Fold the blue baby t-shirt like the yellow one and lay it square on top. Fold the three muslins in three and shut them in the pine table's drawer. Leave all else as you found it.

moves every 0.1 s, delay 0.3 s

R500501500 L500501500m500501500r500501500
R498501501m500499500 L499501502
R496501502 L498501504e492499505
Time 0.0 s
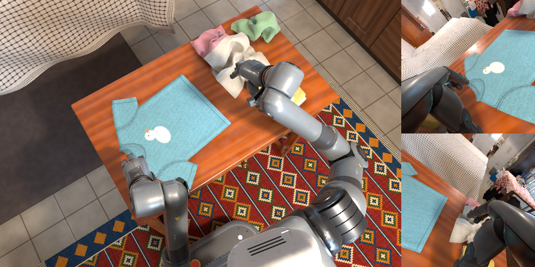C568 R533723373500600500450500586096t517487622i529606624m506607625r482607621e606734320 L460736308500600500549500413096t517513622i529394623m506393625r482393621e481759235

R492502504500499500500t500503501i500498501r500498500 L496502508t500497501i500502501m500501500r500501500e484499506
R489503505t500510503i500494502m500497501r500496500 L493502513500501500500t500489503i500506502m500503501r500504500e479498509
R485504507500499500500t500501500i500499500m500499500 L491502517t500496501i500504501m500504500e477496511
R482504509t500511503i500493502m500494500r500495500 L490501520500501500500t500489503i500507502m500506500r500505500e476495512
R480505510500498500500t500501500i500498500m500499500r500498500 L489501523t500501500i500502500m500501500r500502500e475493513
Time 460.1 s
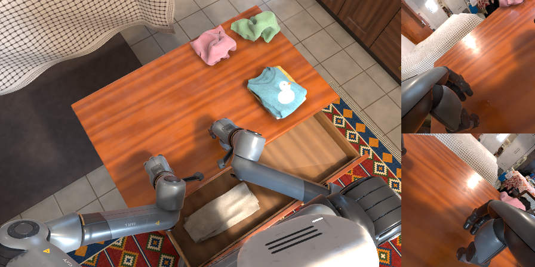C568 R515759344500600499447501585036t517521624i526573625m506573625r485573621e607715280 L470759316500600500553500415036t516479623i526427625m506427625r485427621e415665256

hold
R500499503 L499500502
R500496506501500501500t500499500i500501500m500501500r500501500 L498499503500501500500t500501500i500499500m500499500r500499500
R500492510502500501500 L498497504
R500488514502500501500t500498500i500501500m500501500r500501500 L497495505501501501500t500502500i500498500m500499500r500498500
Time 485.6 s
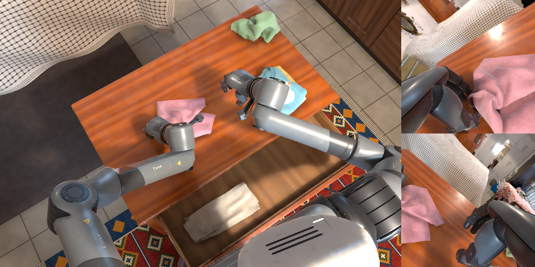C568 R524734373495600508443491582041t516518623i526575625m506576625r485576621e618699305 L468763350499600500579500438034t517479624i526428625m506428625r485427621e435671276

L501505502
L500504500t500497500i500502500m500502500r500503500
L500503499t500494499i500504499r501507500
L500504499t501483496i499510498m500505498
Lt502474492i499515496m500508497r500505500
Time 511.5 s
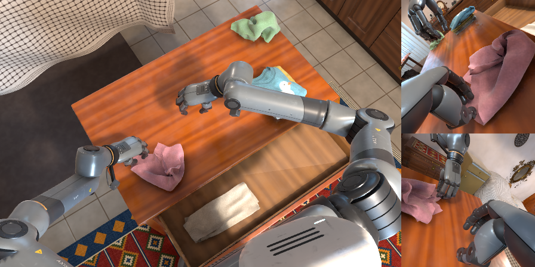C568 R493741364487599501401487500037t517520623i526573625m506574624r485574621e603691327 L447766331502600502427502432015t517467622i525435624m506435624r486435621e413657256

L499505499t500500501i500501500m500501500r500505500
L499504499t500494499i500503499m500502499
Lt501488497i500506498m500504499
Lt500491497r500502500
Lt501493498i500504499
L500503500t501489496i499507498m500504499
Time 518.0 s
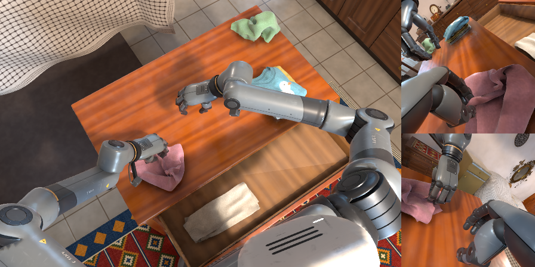C568 R493741364487599501401487500037t517520623i526573625m506574624r485574621e603691327 L464761331500600500423500436007t518463622i525441624m506438624r486441621e416652261

Li499514494m500504499r500501500
L500502500t504482491i499515494m500505499r500502500
Lm500506499
Lt505483492i499515494m500506498r500502500
Lt505482491i499516493m500507497r500502500
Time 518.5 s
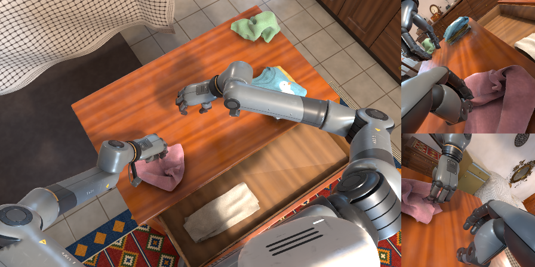C568 R493741364487599501401487500037t517520623i526573625m506574624r485574621e603691327 L464761330500600500423500436000t516452618i524445623m506443622r487445621e416652261

Lt505481491m500507497r500502500
Lr500502500
Li499517493
Lm500509496r500501500
L499499500t506481490r500501500
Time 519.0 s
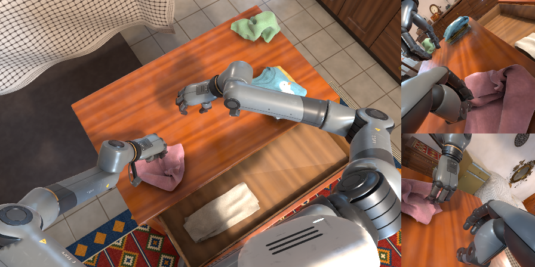C568 R493741364487599501401487500037t517520623i526573625m506574624r485574621e603691327 L464761331500600500423500436000t515451619i524446624m506444624r487448621e416652261

L499496500i499516492r500501500
L499492500t506480490r500501500
L499490500
L499487501
L499484502i499516492m500510495r500501500
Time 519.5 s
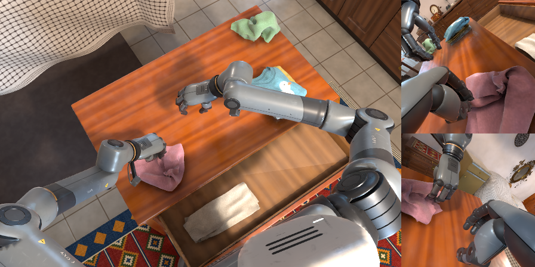C568 R493741364487599501401487500037t517520623i526573625m506574624r485574621e603691327 L463760331500600500423500436000t514452619i524448624m506444624r487449621e416651261

L498483502
L497483502
L498482502500499499500
L497482503500498499500
L497484503501497499500
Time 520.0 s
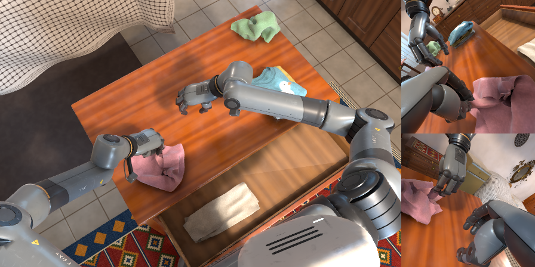C568 R493741364487599501401487500037t517520623i526573625m506574624r485574621e603691327 L462751331500600500423500436000t514451619i524448624m506443624r487451621e415644261

L498485503501497499500
L498487503501497499500
L498490502m500510496
L498493502500499499500t507480489
L499497501500499499500
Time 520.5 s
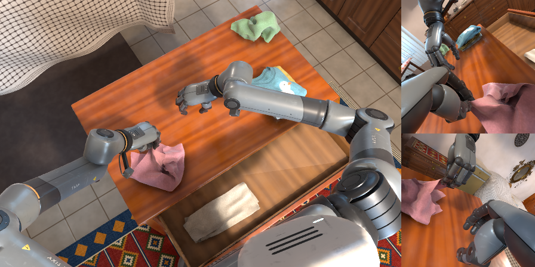C568 R492741364487599501401487500037t517520623i526573625m506574624r485574621e603691327 L461741333502600501426502432000t514451619i524448624m506444624r487451621e415636258

L500499500500499500500i499516492
hold
hold
L500502501t509481490m500512494
Li499512494
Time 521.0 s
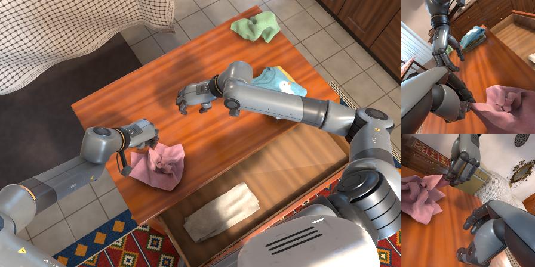C568 R492741364487599501401487500037t517520623i526573625m506574624r485574621e603691327 L460738334502600502428503431000t511450619i524451622m506442626r487451621e414634257

hold
hold
Lm500514493
hold
hold
hold
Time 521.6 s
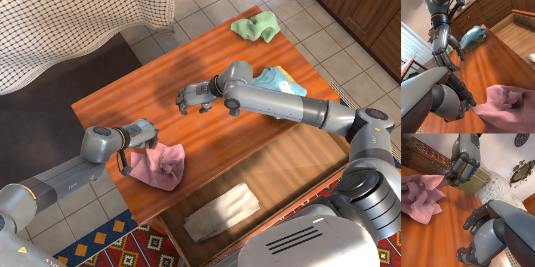C568 R492741364487599501401487500037t517520623i526573625m506574624r485574621e603691327 L460739334502600502428503431000t511448618i523454621m506440627r487451621e414634257

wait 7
R501501500 L500498501501499500500
R502500501499501500500 L499495501501497499500
R503500502498502501500 L498492502501496499500
R504500503497502501500i500501500 L498488504501495499500i499510495
R505499504496503501500 L498484505501493499500
R505498504496504501500 L497481505502491499500
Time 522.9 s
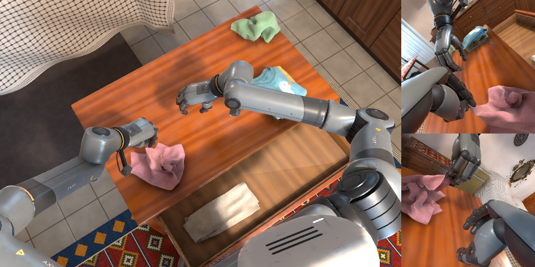C568 R493741364487599500401487501037t517520623i526573625m506574624r485574621e603691327 L460737334503600503430504429000t511448618i523455621m506439627r487451621e414633256

R506499503496504501500 L496480505502491498500r500501500
R506498504495503502500t500499500 L496478506502490498500
R506498505495503502500 L497478506503490498500
R506499504496504501500 L497478505503491498500
R506499503496504501500 L497478504503491499500
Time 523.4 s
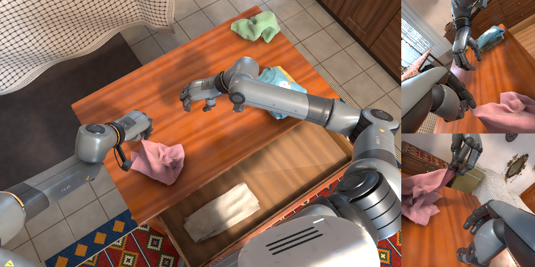C568 R496740366484599493402485509037t517520623i526574625m506574624r485574621e605691326 L458727337505600506442508419000t511448618i523456621m506439627r487451621e413628252

R506499503495504502500r500501500 L497478504503490499500
R505498503495504502500 L498478504503491499500
R505498504496503502500 L498478505503491499500
R506499503496503502500 L498478505503491498500
R506499503496504502500i500501500m500501500 L498478504503491499500
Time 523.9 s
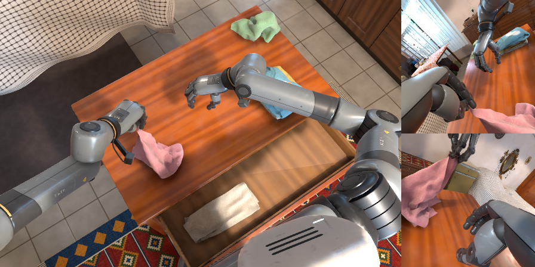C568 R499738367480597486403483517038t517520623i526574625m506574624r485574621e607690325 L457714340506599513458514410000t511447618i523456621m506439627r487452621e412623245

R505498502496504502500 L499478504503491499500
R505498502496503502500 L499478504503491499500
R505498502496503502500 L499478504503491499500
R505499502496504502500t500499500 L499477504504491499500
R505499501496504503500 L499478504504491500500
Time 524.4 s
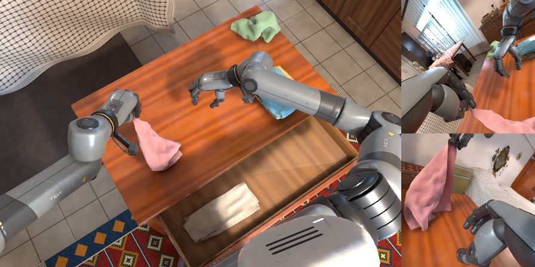C568 R502737369475595480405481525039t517520623i526575625m506575625r485575621e609690324 L456701343506598520474520405000t511447618i523456621m506439627r487452621e412617240

R505498500497503503500 L500478503504491500500
R505498500497503502500 L500478503504491500500e506486495
R505498501496504502500 L500477504504491500500
R505499501496504503500 L501478504503492500500
R505499500497503503500 L501480503503493500500
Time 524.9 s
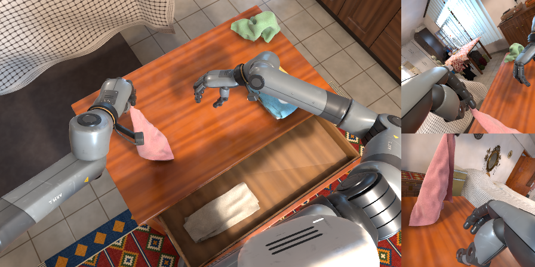C568 R504735369469592475408478533039t516519623i526575625m506575625r485575621e612690322 L455688345503596527491527404000t511447618i523456621m506439627r487452621e413613236

R504498500498502502500 L501482503503493500500
R503499499498502501500 L501486502503494500500
R501500500498502501500 L500490501502496500500
R501501500499501501500 L500494501501498500500
L500497501
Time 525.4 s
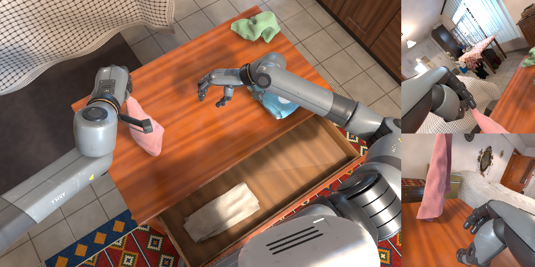C568 R507734369464589472411476539040t516519623i526575625m506575625r485575621e615690319 L455676347498594533505533406000t511447618i523456621m506439627r487452621e416607234

hold
hold
hold
hold
L500502500500499500500
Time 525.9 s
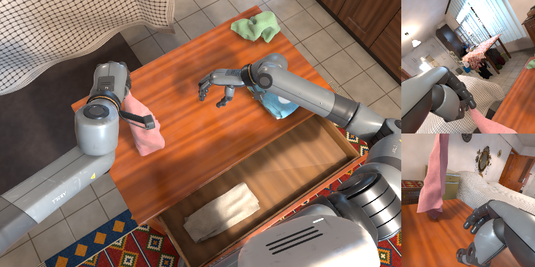C568 R507734369462588471412476541040t516519623i526575625m506575625r485575621e615690319 L455673348497594534508534406000t511447618i523456621m506439627r487452621e417606234

hold
hold
hold
hold
hold
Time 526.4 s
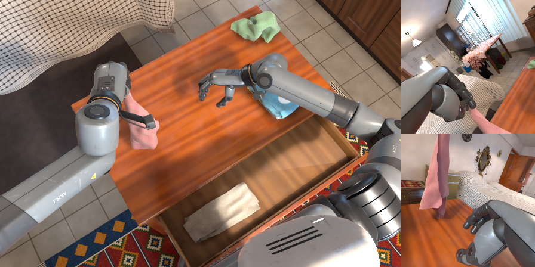C568 R507734369463588471412476541040t516519623i526575625m506575625r485575621e615690319 L455674348497594534509534406000t511447617i523456621m506439627r487452621e417606234

hold
hold
hold
hold
hold
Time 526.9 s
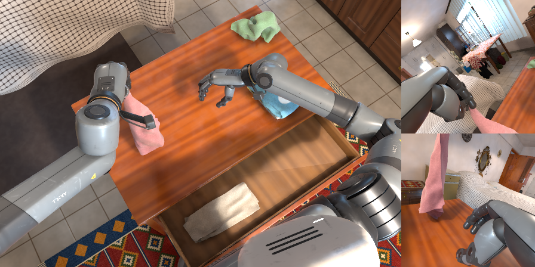C568 R507734369463588471412476541040t516519623i526575625m506575625r485575621e615690319 L455674348497594534509534406000t511447617i523456621m506439627r487452621e417606234

hold
hold
hold
hold
hold
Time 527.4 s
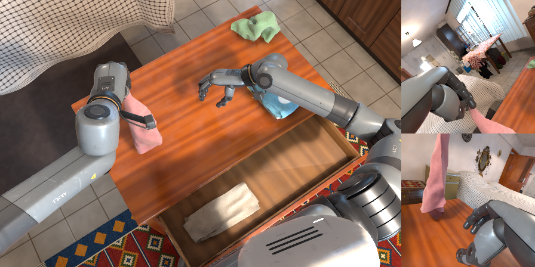C568 R507734369463588471412476541040t516519623i526575625m506575625r485575621e615690319 L455674348497594534509534406000t511447618i523456621m506439627r487452621e417606234

hold
hold
hold
hold
hold
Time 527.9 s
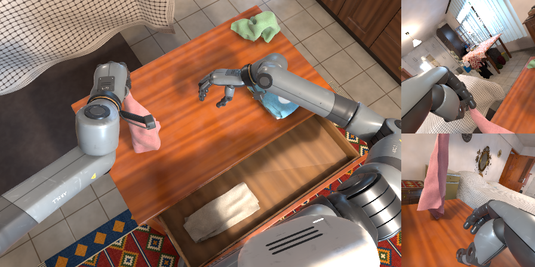C568 R507734369463588471412476541040t516519623i526575625m506575625r485575621e615690319 L455674348497594534509534406000t511447618i523456621m506439627r487452621e417606234

hold
hold
hold
hold
hold
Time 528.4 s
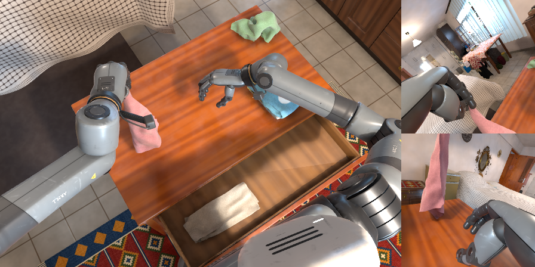C568 R507734369463588471412476541040t516519623i526575625m506575625r485575621e615690319 L455674348497594534509534406000t511447617i523456621m506439627r487452621e417606234

hold
hold
hold
hold
hold
